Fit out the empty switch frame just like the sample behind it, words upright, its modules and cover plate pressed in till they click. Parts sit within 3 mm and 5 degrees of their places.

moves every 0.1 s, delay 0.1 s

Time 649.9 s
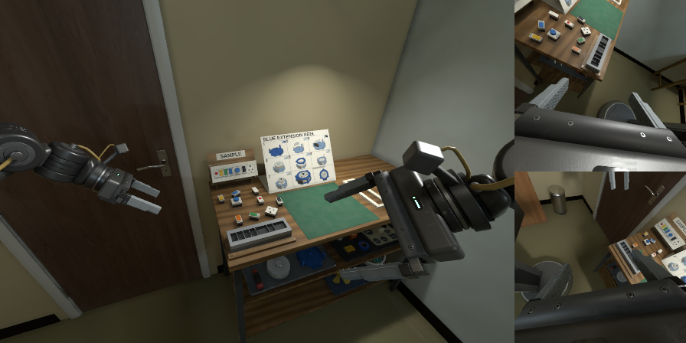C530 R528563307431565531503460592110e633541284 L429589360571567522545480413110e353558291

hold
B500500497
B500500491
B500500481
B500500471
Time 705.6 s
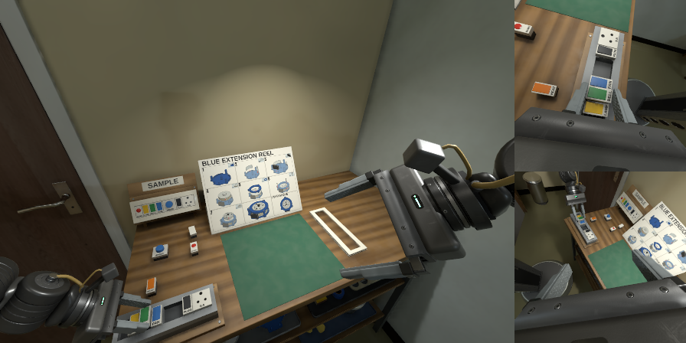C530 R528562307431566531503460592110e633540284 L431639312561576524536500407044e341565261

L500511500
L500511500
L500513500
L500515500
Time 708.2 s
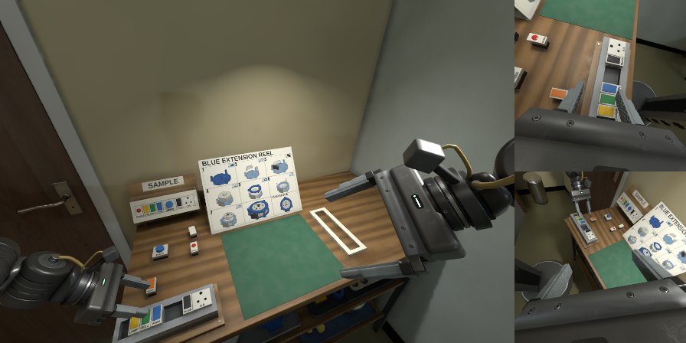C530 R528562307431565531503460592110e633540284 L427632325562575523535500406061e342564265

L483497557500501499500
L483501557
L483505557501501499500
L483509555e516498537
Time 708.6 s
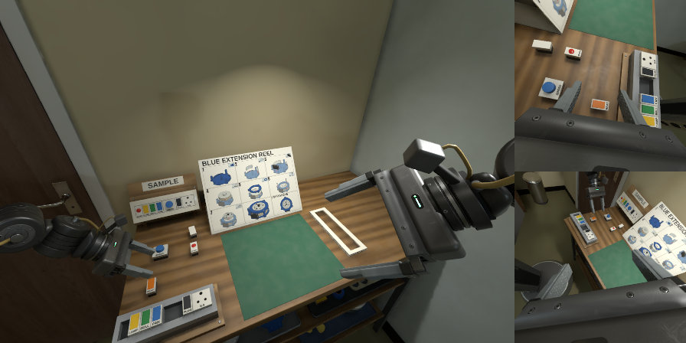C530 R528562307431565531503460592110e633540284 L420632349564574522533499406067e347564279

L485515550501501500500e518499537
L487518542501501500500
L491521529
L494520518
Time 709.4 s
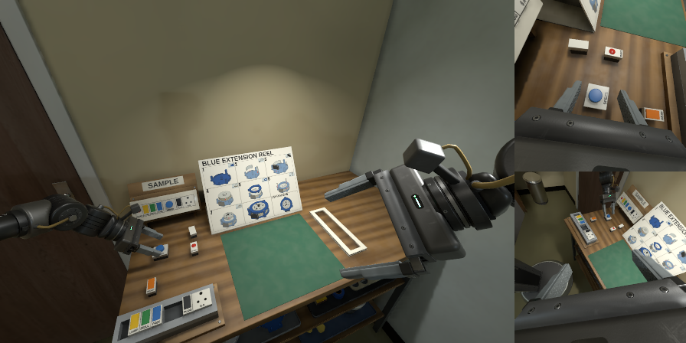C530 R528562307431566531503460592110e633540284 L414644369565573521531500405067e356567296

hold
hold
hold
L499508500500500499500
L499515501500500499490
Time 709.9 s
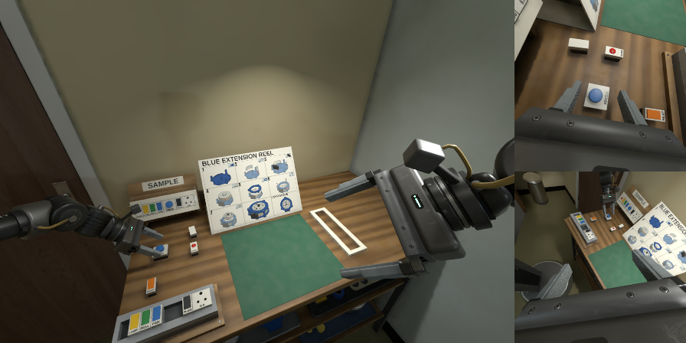C530 R528562307431565531503460592110e633540284 L414644369565573522532500405067e356567296

L500514500
L501509500
L500504500
hold
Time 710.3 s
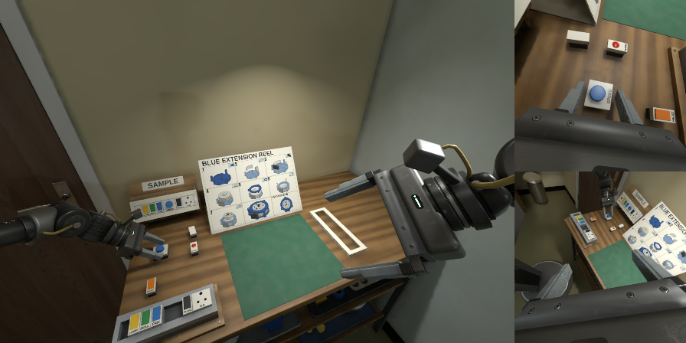C530 R528562307431566531503460592110e633540284 L414650369565573521532500405057e357570297

hold
L500500500500500500476
hold
hold
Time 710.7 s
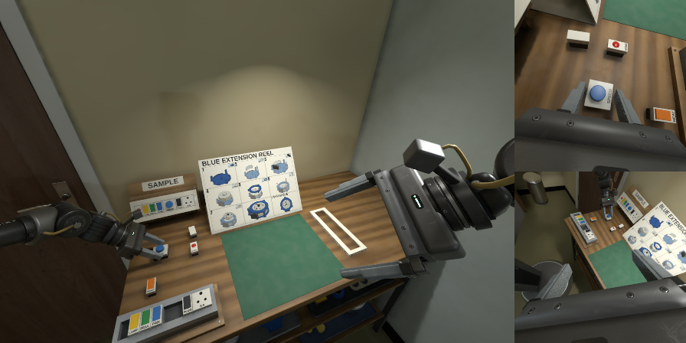C530 R528562307431566531503460592110e633540284 L413650369565573522532500405046e357570297

hold
hold
hold
L501491499
L502480497
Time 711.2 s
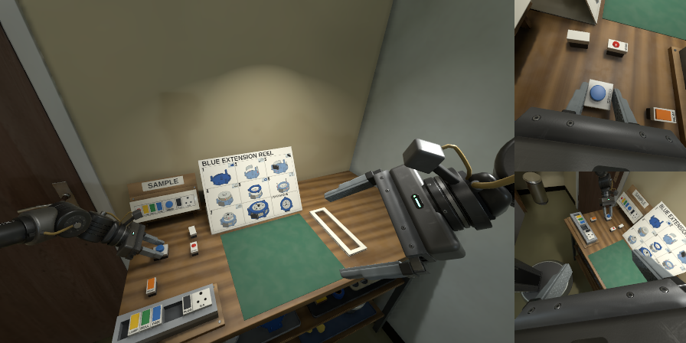C530 R528562307431566531503460592110e633540284 L414649369565573522532500405044e357569296

L507471489500499500500
L513466479
L521468467
L527473456500499500500
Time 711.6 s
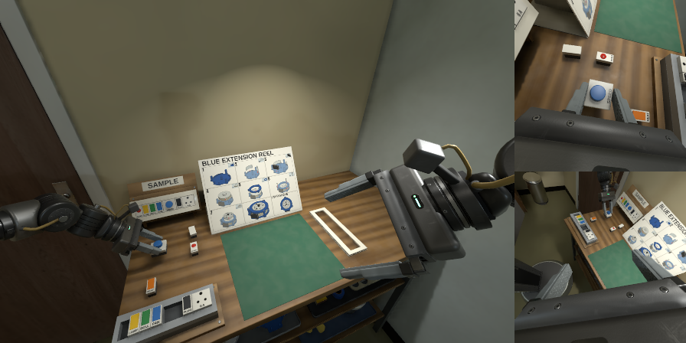C530 R528562307431566531503460592110e633540284 L417637363565573523533500406044e353565291

L530481451
L532487450
L533492449499499499500
L533496449
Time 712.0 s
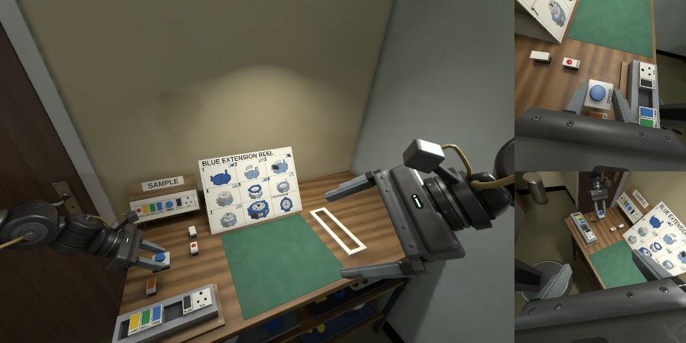C530 R528562307431566531503460592110e633540284 L430630343564573524534500406044e347564280

L530500453
L525504459500500500500
L519507468500499500500e500501501
L514507477
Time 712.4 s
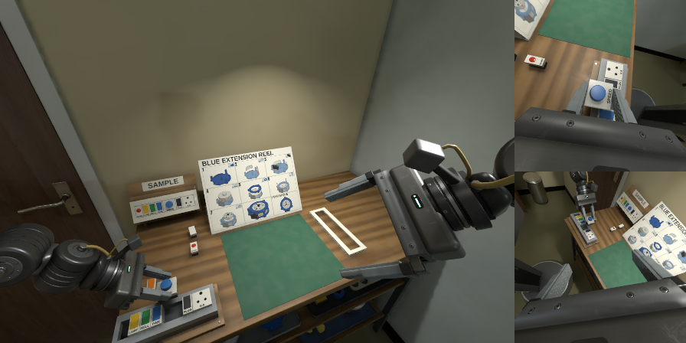C530 R528562307431565531503460592110e633540284 L443631322564573525536500407044e345565276

L509507486
L505507492
L502505497
L500502500
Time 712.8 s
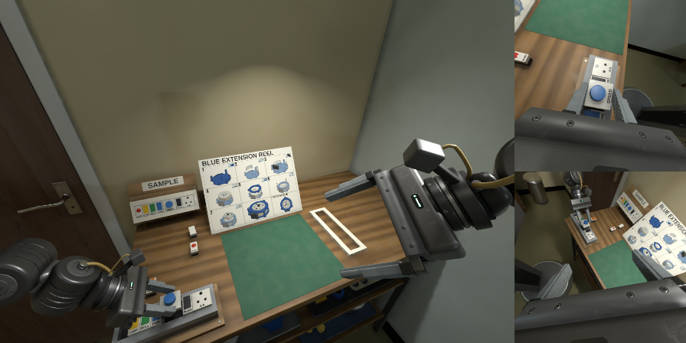C530 R528562307431566531503460592110e633540284 L446633318564573525536500407044e346566277

hold
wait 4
L499501499
L499503499500501500500
L499506499
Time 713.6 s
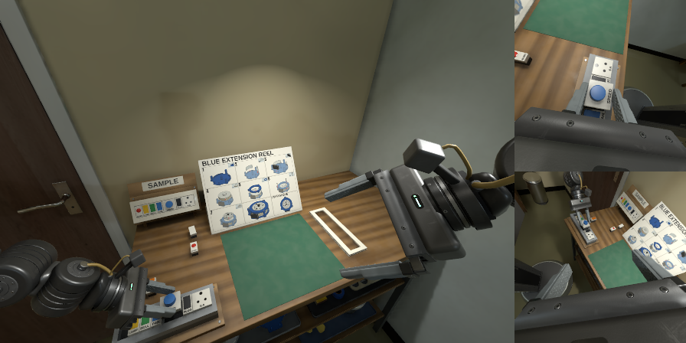C530 R528562307431566531503460592110e633540284 L445634318564573524536500407044e346566277

L500508500
L500510500
L500511500
L500512499
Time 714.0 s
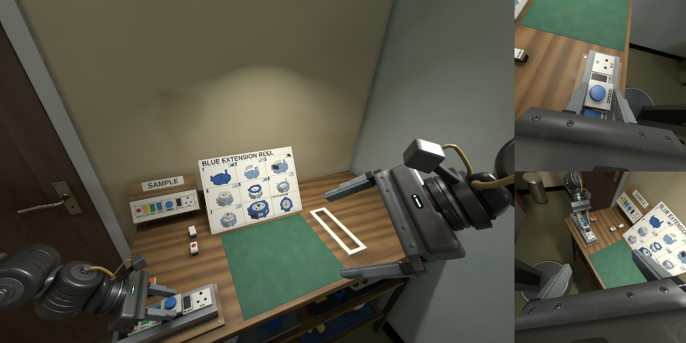C530 R528562307431566531503460592110e633540284 L445638318564573524535500406044e346567277

L500512500
L500511500
L500510500
L500512500
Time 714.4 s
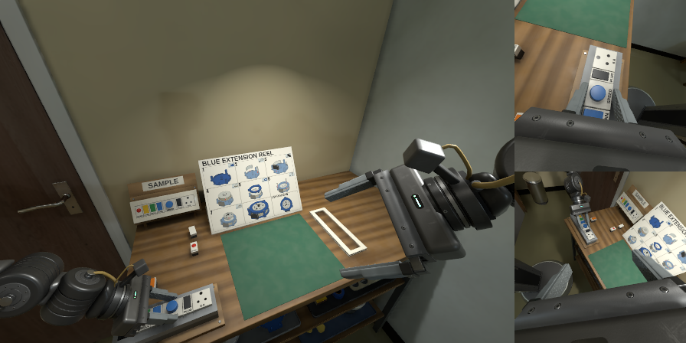C530 R528562307431565531503460591110e633540284 L445642318565572525535500406044e346569278

L500514500
L500515500
hold
hold
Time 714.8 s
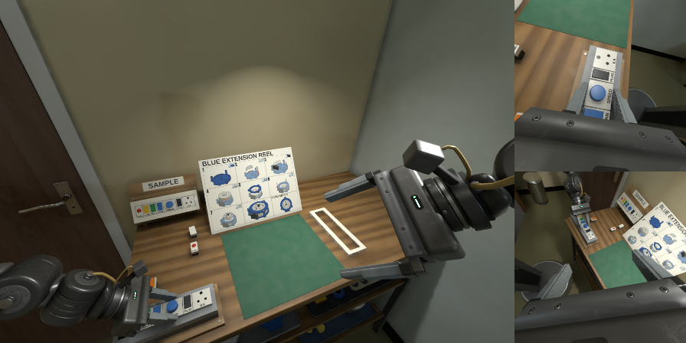C530 R528562307431565531503460591110e633541285 L445642319565571525536501407044e346569278

L500509499
L500504499
L500501499
L501499500
hold
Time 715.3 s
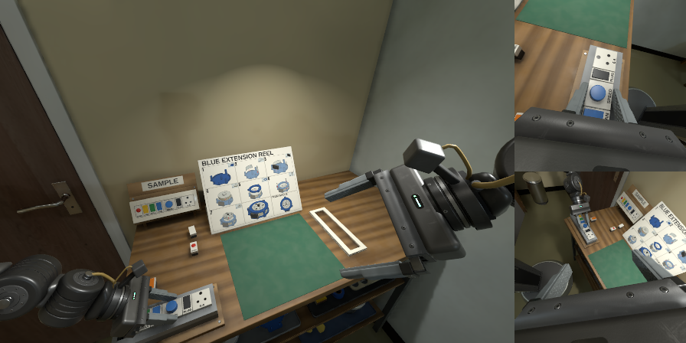C530 R528562307431566531503460592110e633540284 L445641318565572525536500407044e346569277

hold
hold
L501499500500500500515
hold
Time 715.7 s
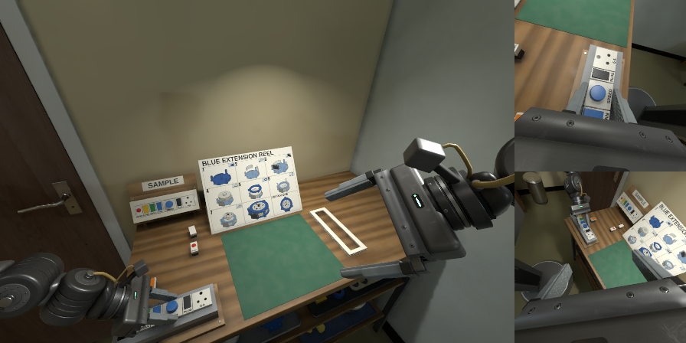C530 R528562307431566531503460592110e633540284 L445642318564572525536500407046e346569278

hold
hold
hold
hold
L499491500
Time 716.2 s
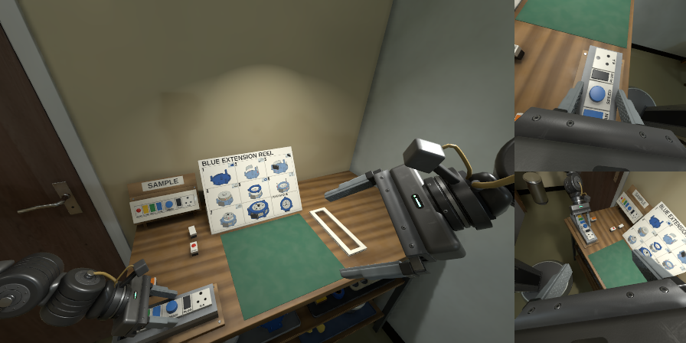C530 R528562307431566531503460592110e633540284 L445641318564572525536500407059e346569278

L500482502
L499479515
L499481530499500500508
L498487544e509491522
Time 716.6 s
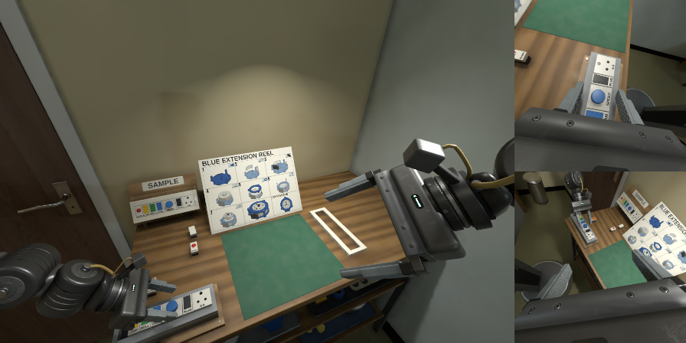C530 R528562307431565531503460592110e633540284 L445634323564572525536500407059e347566280

L497492553e513491528
L497497557500500501500
L497501556
L497505555
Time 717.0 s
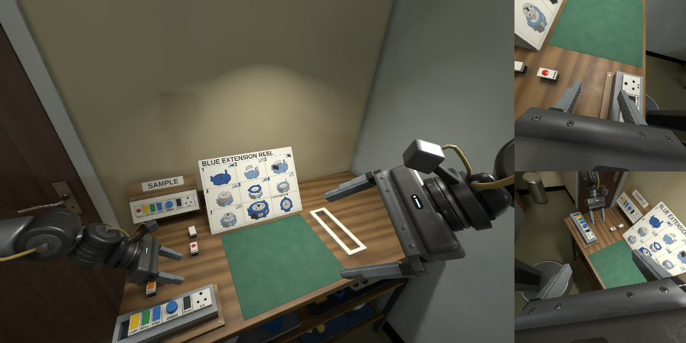C530 R528562307431566531503460592110e633540284 L444632345564573524535499406067e353564292

L497509554
L497515549
L498518540e520503526
L498519528500500501500e517505520
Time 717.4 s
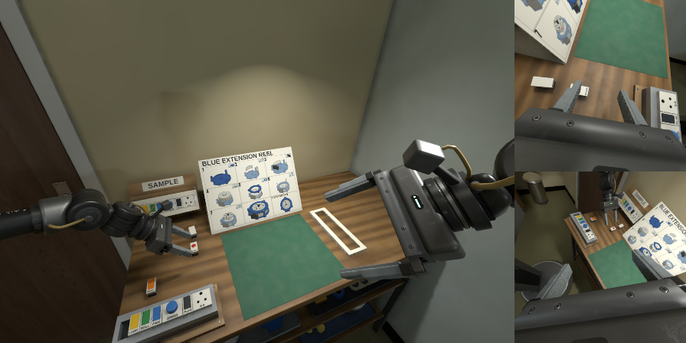C530 R528562307431566531503460592110e633540284 L443635364564573524535499406067e360565301

L498518517e511508511
L499516507e506509506
L499510503e503504503
L500504501e501501500
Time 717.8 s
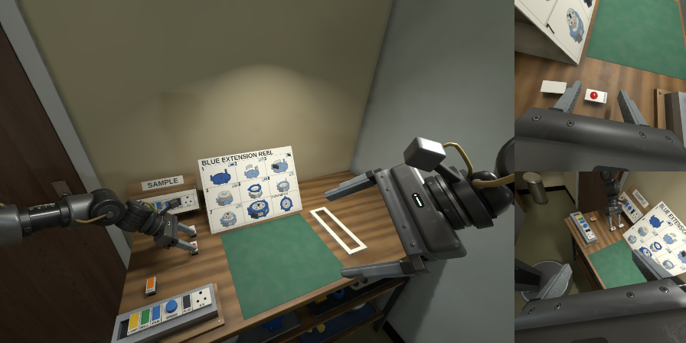C530 R528562307431566531503460592110e633540284 L442642373564574523535499406067e365567307

L500503499
hold
L500500500
hold
hold
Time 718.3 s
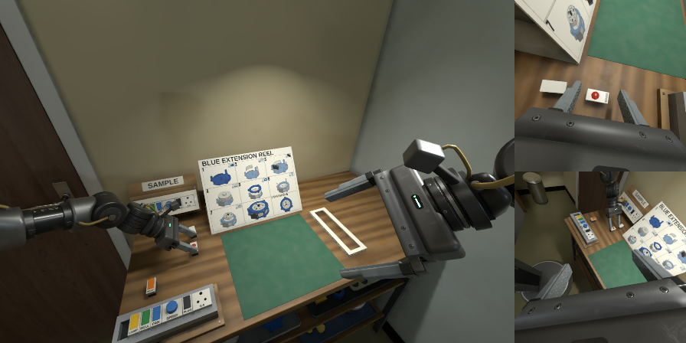C530 R528562307431565531503460592110e633540284 L442644373563574523535500406067e366568308

L500508500
L500515500501499499490
L500514500
L500509500
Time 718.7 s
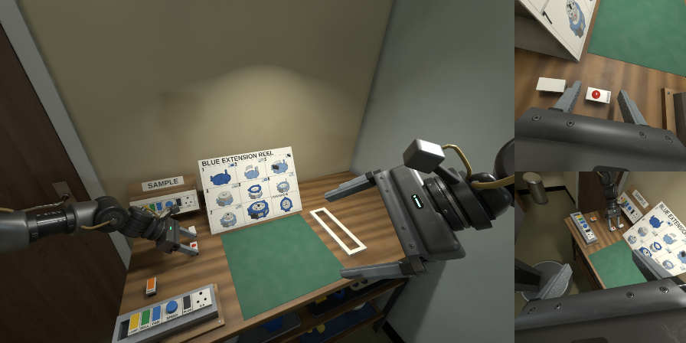C530 R528562307431566531503460592110e633540284 L442649373564573525536500407056e366571307

hold
hold
hold
L500500500500500500476
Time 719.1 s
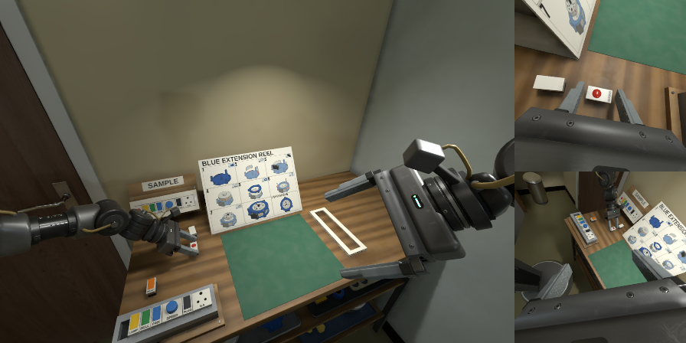C530 R528562307431565531503460592110e633540284 L442650373564573525536500407057e366572308

hold
hold
hold
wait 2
L500492499
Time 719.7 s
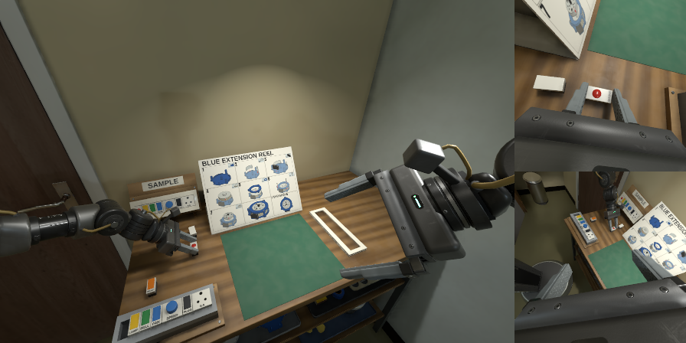C530 R528562307431565531503460592110e633540284 L442650373564573525536500407044e366572308

L499482497
L497472489
L493468479
L488468466
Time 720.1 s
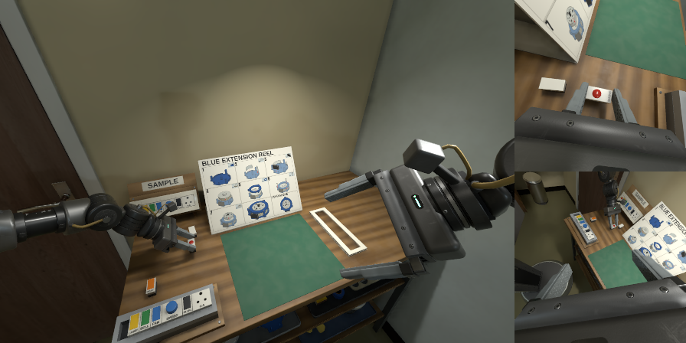C530 R528562307431566531503460592110e633540284 L441641370564573525536500407044e364568305

L484473455
L482480449
L482486446
L482491445
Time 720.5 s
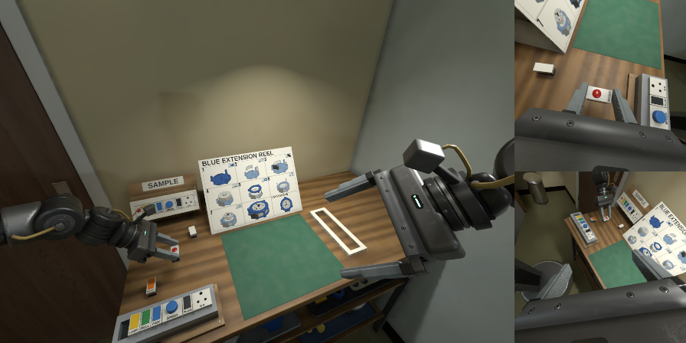C530 R528562307431565531503460592110e633540284 L435631351564573525536501407044e352564290

L482494445
L481498444
L481501446
L483504450
